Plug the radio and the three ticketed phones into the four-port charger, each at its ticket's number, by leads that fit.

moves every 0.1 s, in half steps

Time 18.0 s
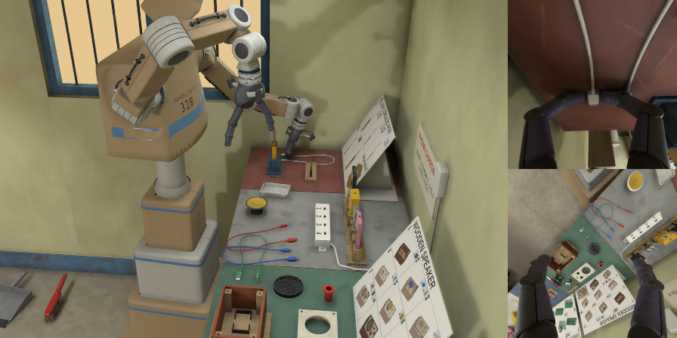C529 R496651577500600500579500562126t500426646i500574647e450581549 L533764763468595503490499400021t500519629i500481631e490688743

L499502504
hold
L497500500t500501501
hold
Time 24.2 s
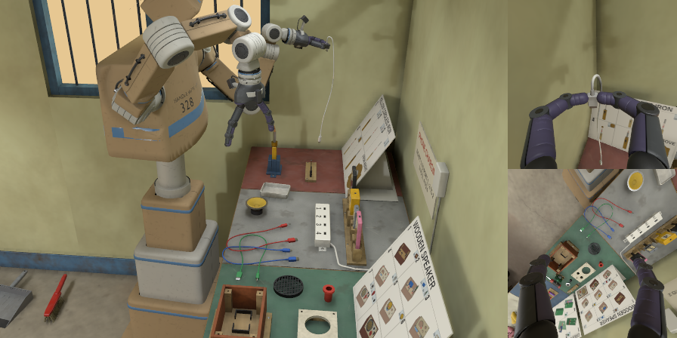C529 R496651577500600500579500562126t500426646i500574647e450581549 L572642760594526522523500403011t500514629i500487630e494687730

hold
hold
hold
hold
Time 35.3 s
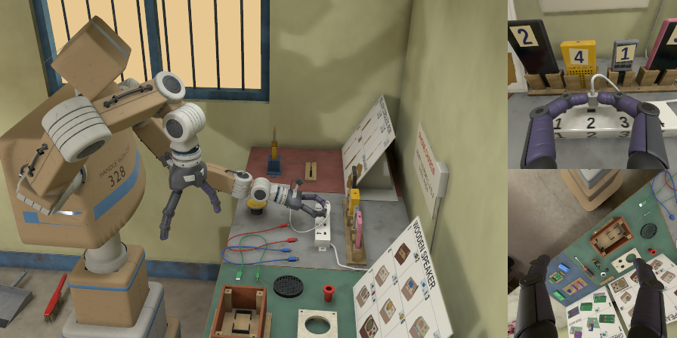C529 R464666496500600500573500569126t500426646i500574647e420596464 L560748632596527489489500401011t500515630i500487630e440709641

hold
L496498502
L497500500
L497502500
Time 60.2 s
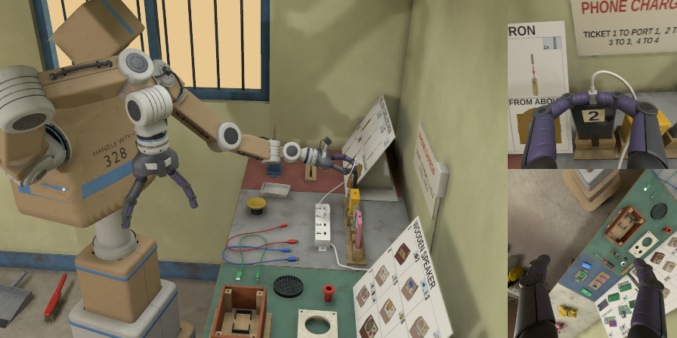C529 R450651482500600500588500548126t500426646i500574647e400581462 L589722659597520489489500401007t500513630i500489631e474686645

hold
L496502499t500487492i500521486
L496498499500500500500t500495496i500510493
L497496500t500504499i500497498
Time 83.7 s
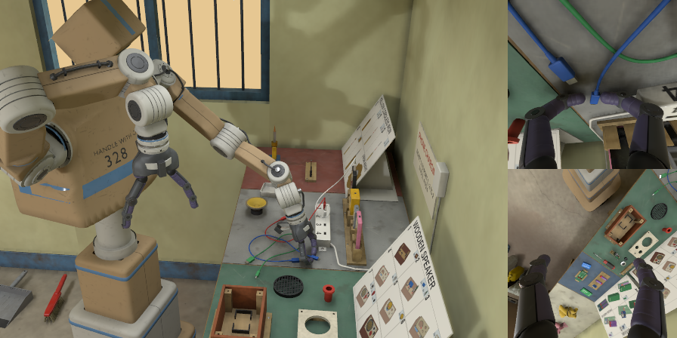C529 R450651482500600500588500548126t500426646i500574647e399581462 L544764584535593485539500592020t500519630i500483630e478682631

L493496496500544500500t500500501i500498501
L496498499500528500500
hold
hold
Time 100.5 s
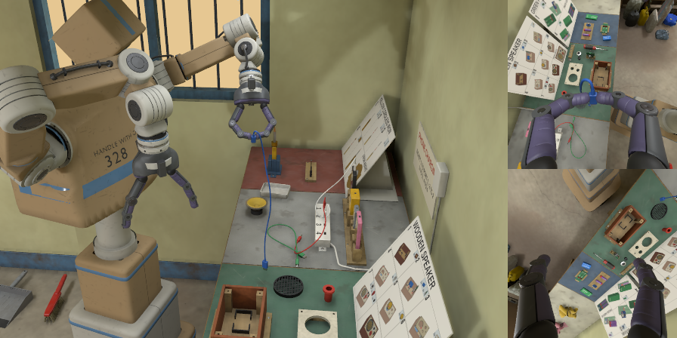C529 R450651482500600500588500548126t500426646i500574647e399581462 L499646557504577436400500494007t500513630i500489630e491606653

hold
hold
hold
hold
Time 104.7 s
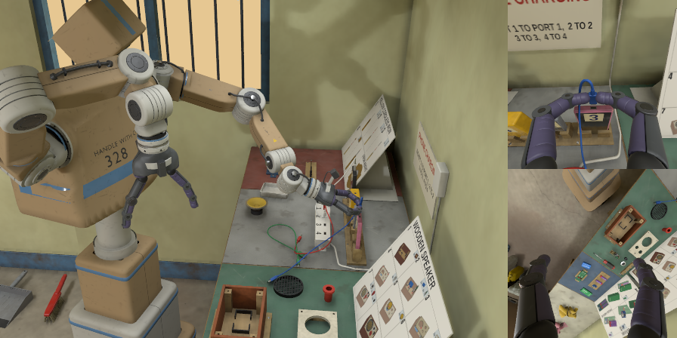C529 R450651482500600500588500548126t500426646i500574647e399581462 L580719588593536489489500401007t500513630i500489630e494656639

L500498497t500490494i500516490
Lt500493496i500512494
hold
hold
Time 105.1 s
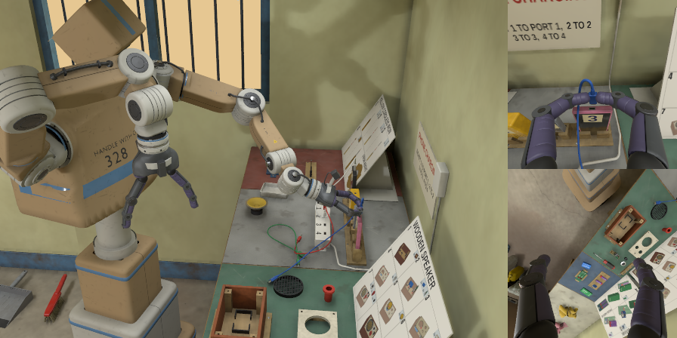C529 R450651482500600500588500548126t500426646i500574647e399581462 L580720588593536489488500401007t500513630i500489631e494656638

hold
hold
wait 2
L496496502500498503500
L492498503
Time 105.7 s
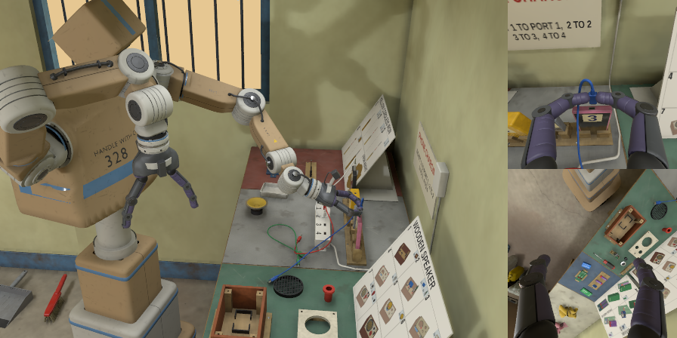C529 R450651482500600500588500548126t500426646i500574647e399581462 L580719588592537490489500401007t500513630i500489631e494656638

L493500505
hold
L497500500
L497504500
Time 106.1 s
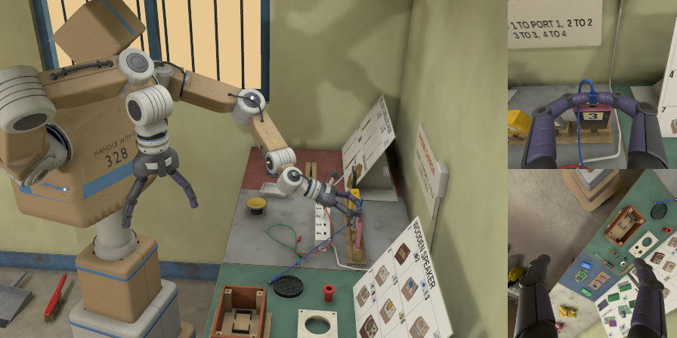C529 R450651482500600500588500548126t500426646i500574647e399581462 L579720588592537490489500401007t500513630i500489631e494656638

L497506500
L497506500
L497506500
L499506501
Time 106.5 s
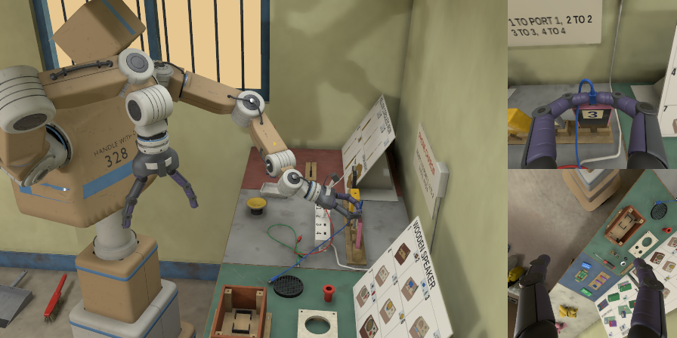C529 R450651482500600500588500548126t500426646i500574647e399581462 L580722588592537490489500401007t500513630i500489631e493657637

L499508501t500492496i500513493
L499510501t500491495i500515491
L499514501501500501500t500489494i500518489
L499516501t500488493i500520488
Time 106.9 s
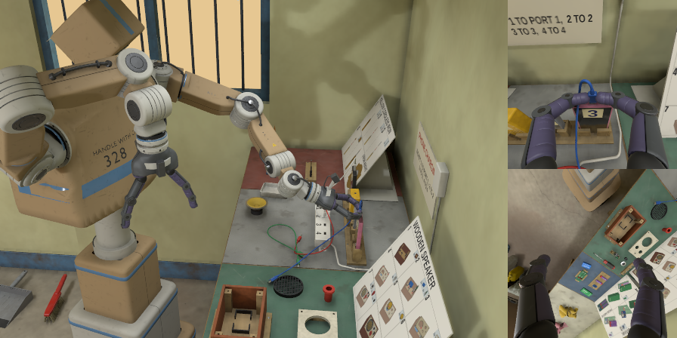C529 R450651482500600500588500548126t500426646i500574647e399581462 L580723588592537490490499401007t500513630i500489630e493658636

Lt500486492i500522486
Lt500485491i500523484
hold
hold
L499514501
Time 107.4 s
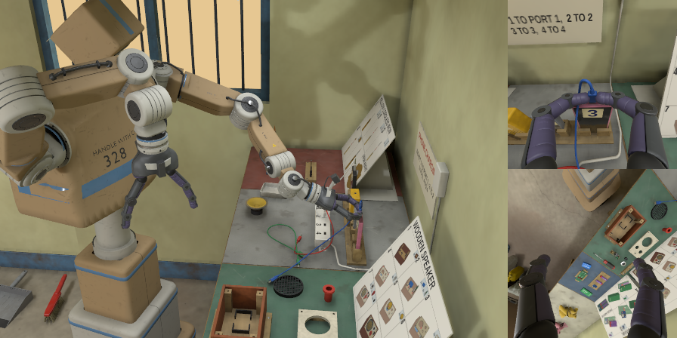C529 R450651482500600500588500548126t500426646i500574647e400581462 L580723588592537490490499401007t500512629i500489630e493659636

L501516501
hold
L499516501
L496516502
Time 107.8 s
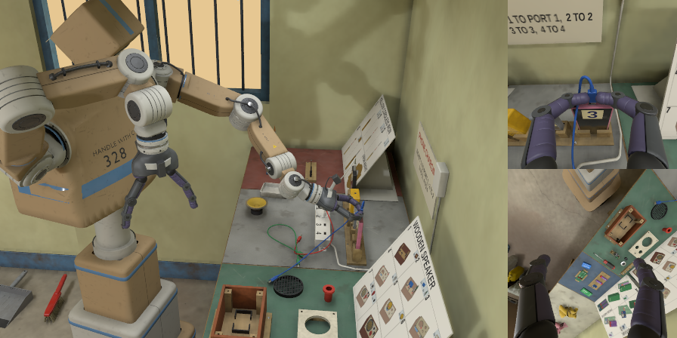C529 R450651482500600500588500548126t500426646i500574647e400581462 L581724588592537490490499401007t500512629i500489630e492659635

hold
hold
hold
hold
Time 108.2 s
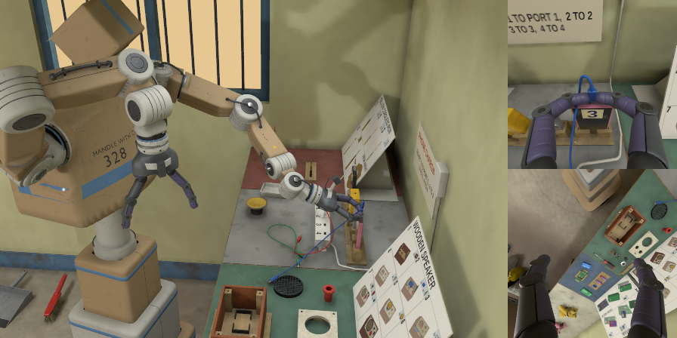C529 R450651482500600500588500548126t500426646i500574647e400581462 L581724588592537490490499401007t500512630i500489630e492660635

L494504503
L494498503
L497494503
L497492503
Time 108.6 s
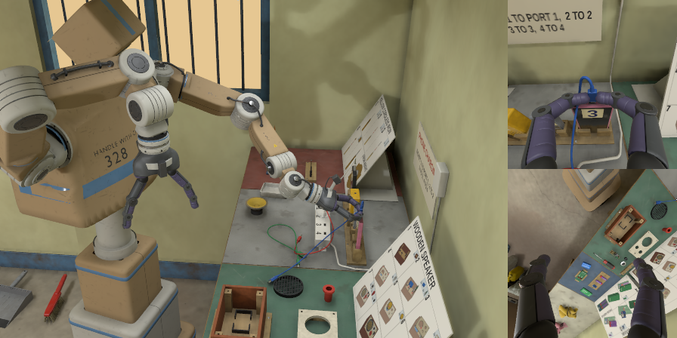C529 R450652482500600500588500548126t500426646i500574647e399581462 L581724588592538490489500401007t500512630i500489631e493659636

L496490504
Lt500488492i500519488
L497494503t500492495i500514492
Lt500493496i500512494
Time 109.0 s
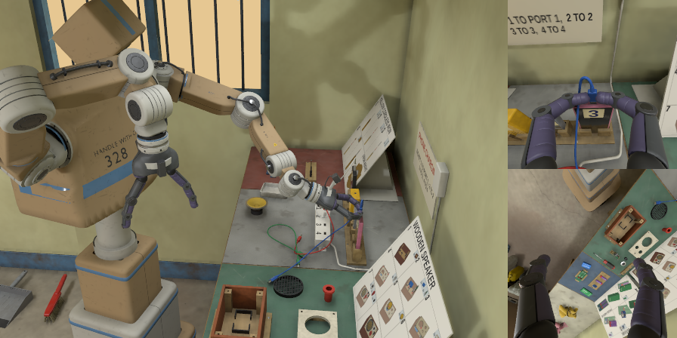C529 R450651482500600500588500548126t500426646i500574647e399581462 L580723589592538490489500401007t500513630i500489631e493658637

hold
L499496501
hold
hold
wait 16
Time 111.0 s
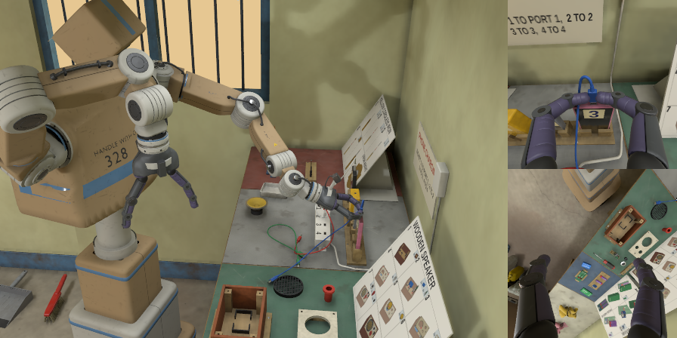C529 R450651482500600500588500548126t500426646i500574647e399581462 L581723589592538490489500401007t500513630i500489631e493658637

hold
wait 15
L499498501
hold
L499500501
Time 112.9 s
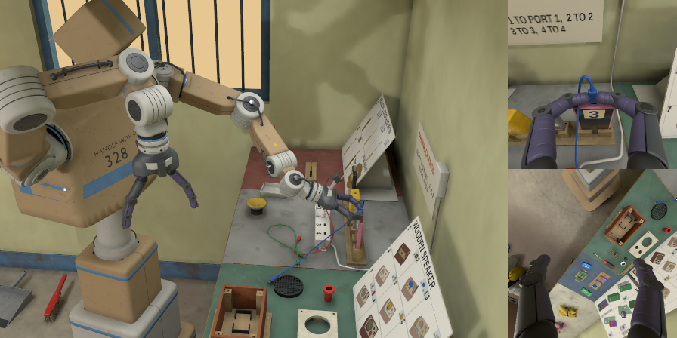C529 R450651482500600500588500548126t500426646i500574647e399581462 L581723589592538490489500401007t500513630i500489631e493658636

L497502500
L497504500
L497508500t500492495i500513492
L497510500t500490494i500516491
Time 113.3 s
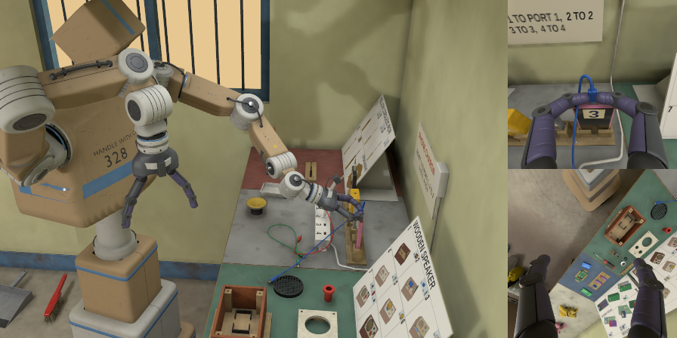C529 R450651482500600500588500548126t500426646i500574647e399581462 L581724589592537490490500401007t500513630i500489631e493659635

L496512502t500489493i500518489
L496514502t500487492i500520487
L497516500t500486491i500522485
L499516501t500485490i500523484
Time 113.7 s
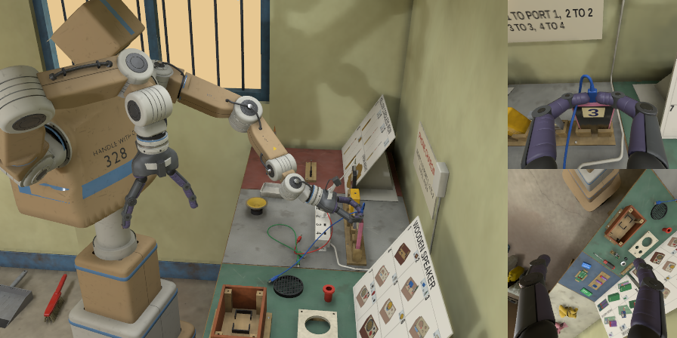C529 R450651482500600500588500548126t500426646i500574647e399581462 L581725588592537490490500401007t500512630i500489630e492660634

L496514502
hold
hold
hold
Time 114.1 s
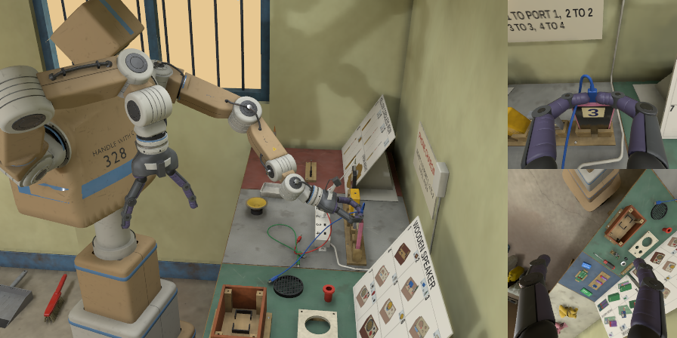C529 R450651482500600500588500548126t500426646i500574647e400581462 L581726588592537490490500401007t500512630i500489630e492661634

hold
L497504500t500487492i500521486
L499498499500500500500t500494496i500511493
L499496499t500503500i500498499
L496496499t500507500i500493500
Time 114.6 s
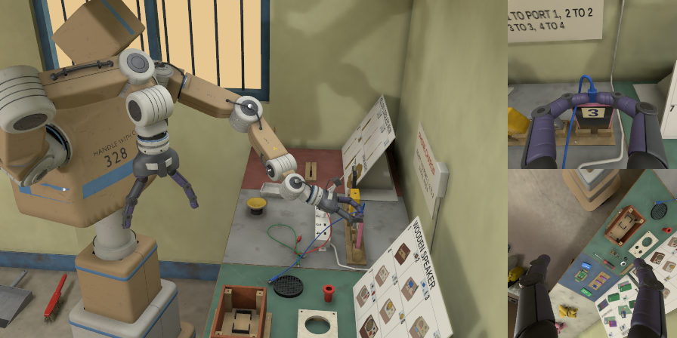C529 R450652482500600500588500548126t500426646i500574647e400581462 L581725588592537491490500401008t500513629i500489630e492660634

L489492501t500508502i500492501
L482484502t500506501i500492501
L471468506t500501500i500494501
L458456505499500501500i500498500
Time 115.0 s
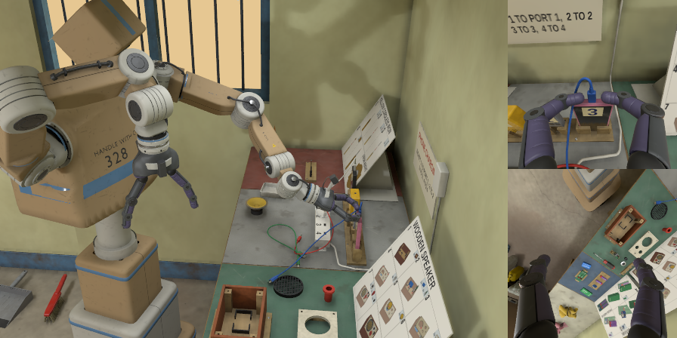C529 R450651482500600500588500548126t500426646i500574647e399581462 L578723588592537490490500401023t500520630i500480631e493657638

L449438508493498507500i500501500
L444428506485498516500
L436438491477498528500
L431460478472496537500i500501500
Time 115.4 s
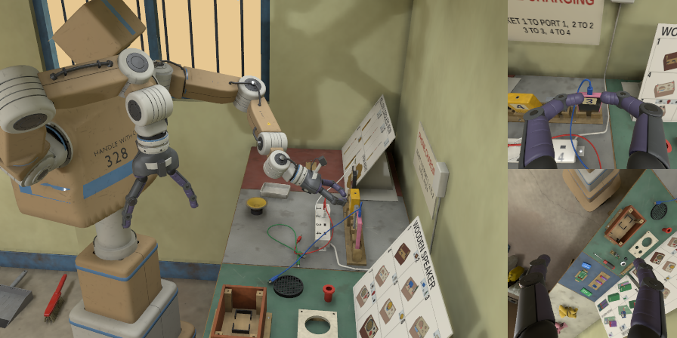C529 R450651482500600500588500548126t500426646i500574647e399581462 L566710588587547487491488401022t500519630i500481631e494650652

L432490471472492540500e488536516
L435514468471490541500
L437532465471488544500
L439536469474486547500
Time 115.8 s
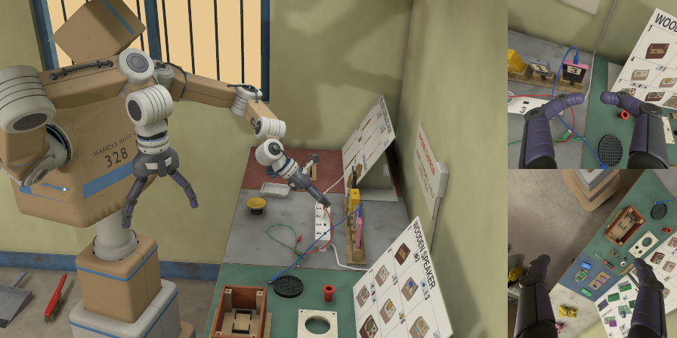C529 R450651482500600500588500548126t500426646i500574647e399581462 L552713581572566480504467406021t500519630i500481630e491657653

L440536471477486547500
L443536470480484546500
L445540469480482546500
L445544469483482546500
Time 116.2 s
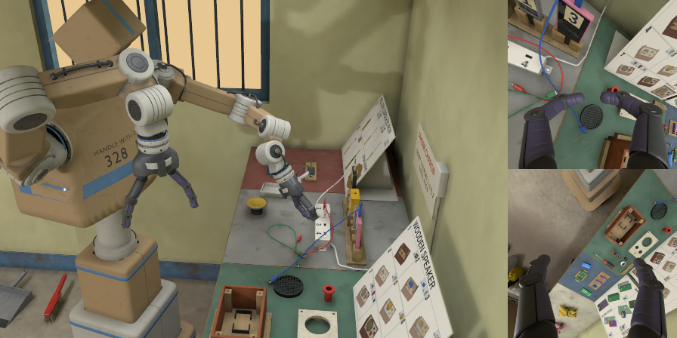C529 R450651482500600500588500548126t500426646i500574647e399581462 L539722574549583474528457414021t500519630i500481630e491662646

L446548470485482546500
L446554470487480547500
L448564472491480546500
L449574473492482541500
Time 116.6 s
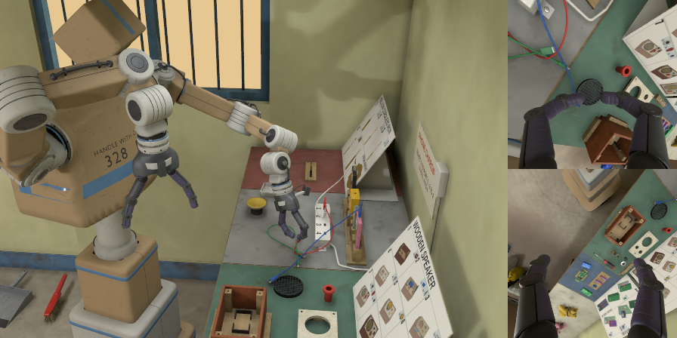C529 R450651482500600500588500548126t500426646i500574647e399581462 L528735567523593471554463424021t500519630i500481630e489666637

L458576478494486530500
L470568486497492519500
L483552495498496509500
L491534498
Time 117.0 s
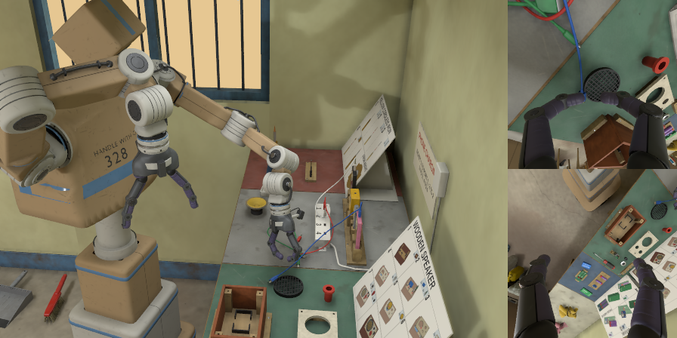C529 R450651482500600500588500548126t500426646i500574647e399581462 L521749564509595469565471430021t500519630i500481630e486671630

L496518502
L497510503
hold
L497498500
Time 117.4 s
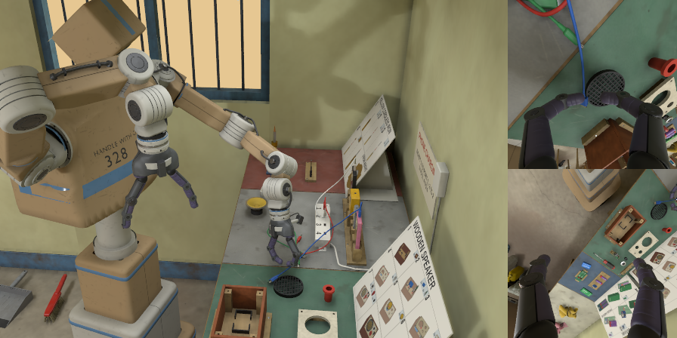C529 R450651482500600500588500548126t500426646i500574647e399581462 L521753563509595469565471430021t500519630i500481630e485672629

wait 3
L497498503
hold
L497498503
hold
hold
L502510507506500500500t500496500i500504500
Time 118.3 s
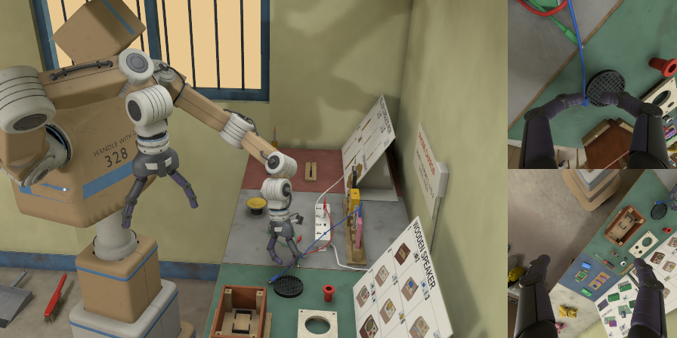C529 R450651482500600500588500548126t500426646i500574647e399581462 L521754564509595469565471430021t500519630i500481630e485672630

L505524512510500501500t500497499i500506498
L506528511509498502500t500497500i500503500
L505528510507498501500t500496498i500507497
L500522508t500499501i500500501
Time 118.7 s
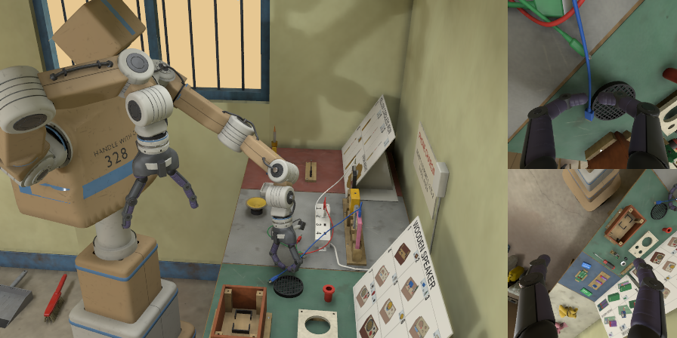C529 R450651482500600500588500548126t500426646i500574647e399581462 L522760566508596475566476429013t500515629i500486630e484672623

L499514504t500498499i500506498
L496508502t500501501i500497502
L496504502
hold
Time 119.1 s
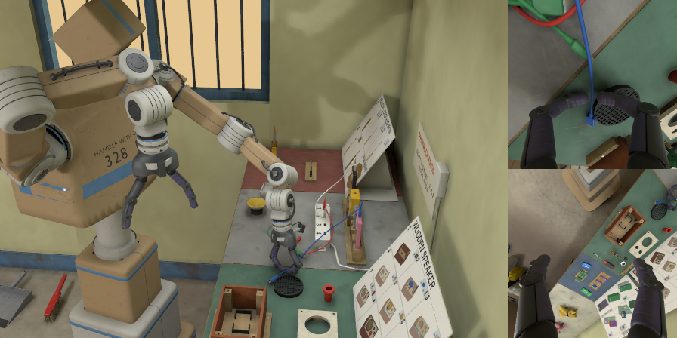C529 R450651482500600500588500548126t500426646i500574647e399581462 L522763566508597475566476429012t500515630i500486630e484672621

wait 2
Lt500495500i500505500
hold
Li500505500
Lt500497501i500505500
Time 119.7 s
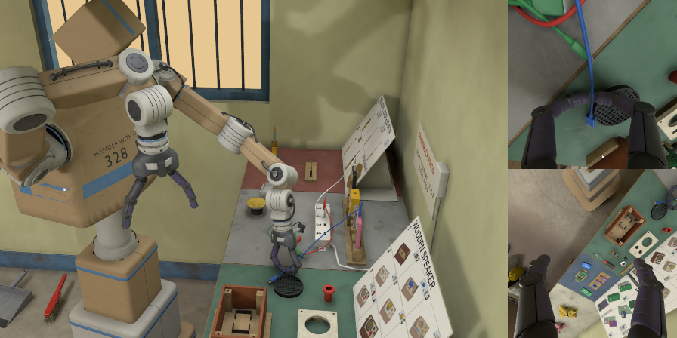C529 R450651482500600500588500548126t500426646i500574647e399581462 L522763566509597475566476429004t500510630i500490631e484672621

Lt500497501i500505500
Lt500497500i500505500
Lt500496499i500506499
Lt500495499i500507498
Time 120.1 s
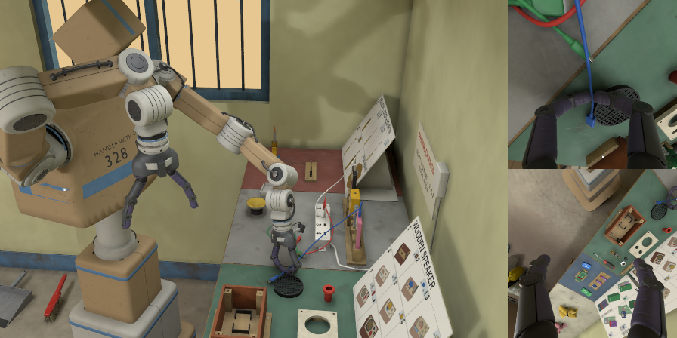C529 R450651482500600500588500548126t500426646i500574647e399581462 L522763566509597475566476429000t500509631i500492632e484672621

Lt500497497i500506496
Lt500491493i500516489
Lt500486489i500523482
Lt500484488i500525481
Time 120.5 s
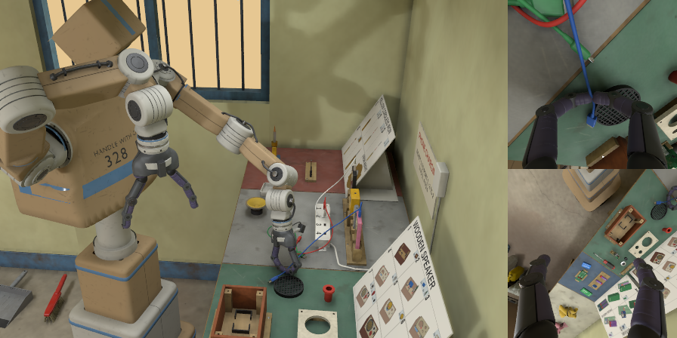C529 R450651482500600500588500548126t500426646i500574647e399581462 L522763566509597475566476429000t500508630i500493631e484672621

L496496504t500485489i500524482
L492494509t500487491i500521485
L488494513500494503500
L482494516499484507500
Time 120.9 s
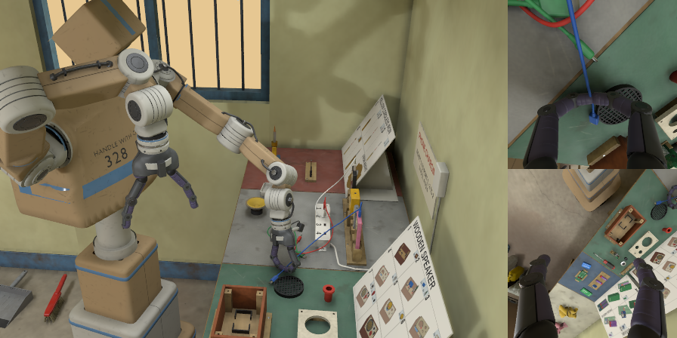C529 R450651482500600500588500548126t500426646i500574647e399581462 L521763567509597475566476429000t500506629i500496629e484673624

L480494522499476510500
L479494524499470516500
L480496525501466517500
L481498524501466517500
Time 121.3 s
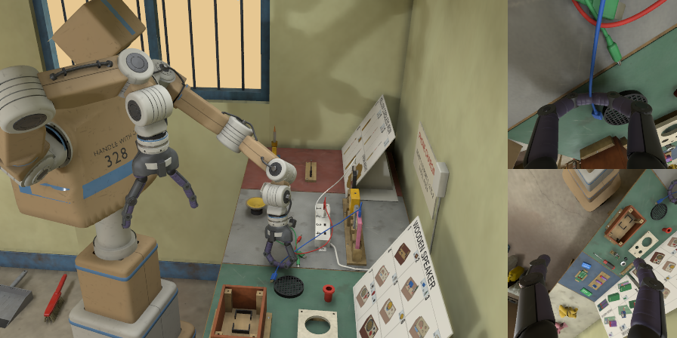C529 R450651482500600500588500548126t500426646i500574647e399581462 L517762572504597477583484446000t500506629i500496629e483675629

L481498524501466517500
L480498525501464517500
L481500524501468514500
L483502525502472513500
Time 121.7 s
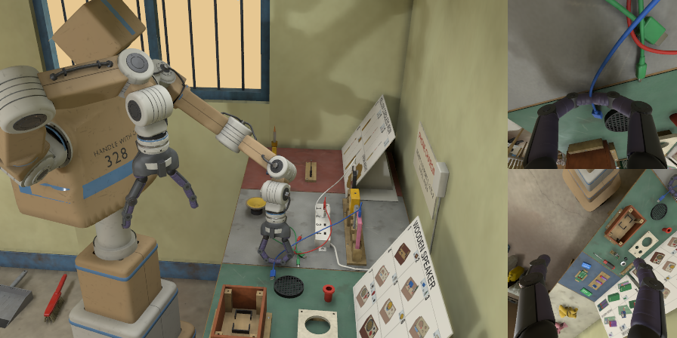C529 R450651482500600500588500548126t500426646i500574647e399581462 L514762576499597477594493467000t500506629i500496629e482677632

L486500522502478510500
L487500518502486507500
L491500513
hold
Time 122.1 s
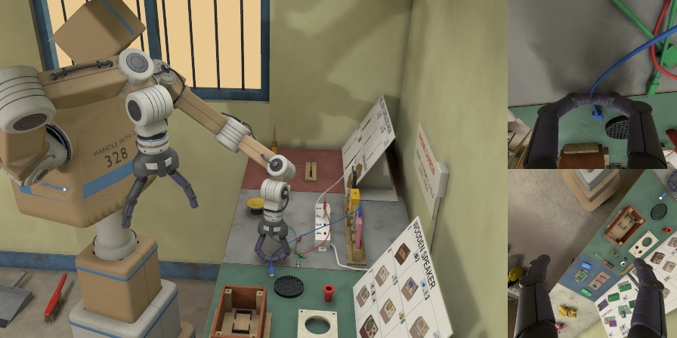C529 R450651482500600500588500548126t500426646i500574647e399581462 L511763580496598478598500480000t500506629i500496629e481678635

L496498504
hold
hold
hold
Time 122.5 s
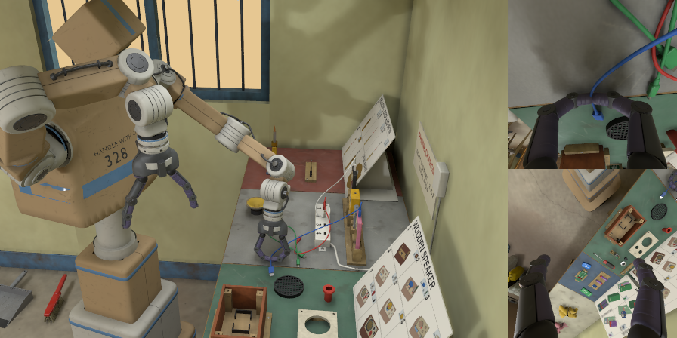C529 R450651482500600500588500548126t500426646i500574647e399581462 L511764581496598478598500480000t500506629i500496629e481678635

Lt500489492i500518487
Lt500498497i500506494
Lt500509501i500491500
Lt500513502i500485501
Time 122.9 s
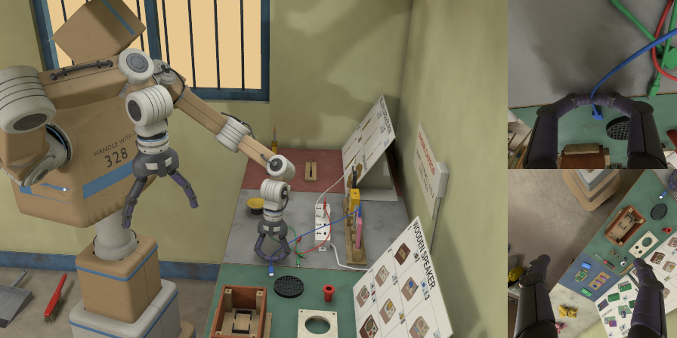C529 R450651482500600500588500548126t500426646i500574647e399581462 L511764581496598478598500480000t500508628i500494629e481678635

Lt500514502i500484501
Lt500508501i500490501
Lt500502500i500496501
Li500500501
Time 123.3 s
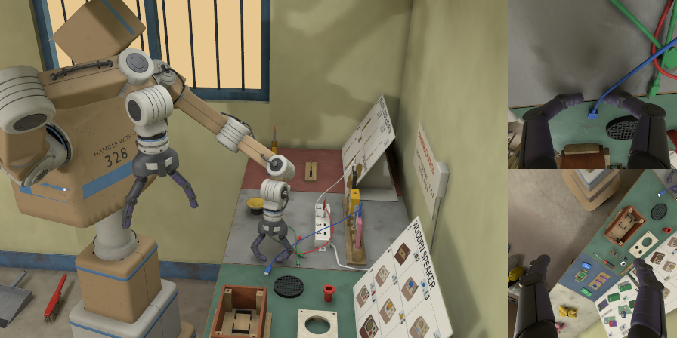C529 R450651482500600500588500548126t500426646i500574647e399581462 L511764581496598478598500480024t500521630i500480630e481678635

hold
Li500501500
L497494500
L499486499
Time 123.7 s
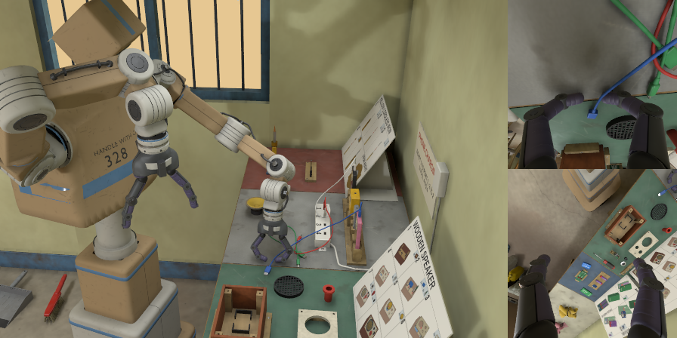C529 R450651482500600500588500548126t500426646i500574647e399581462 L511763581496598478598500480023t500520630i500481631e481678635

L500476492496498502500
L499470480490494502500
L499468472482492502500
L500472465476492503500
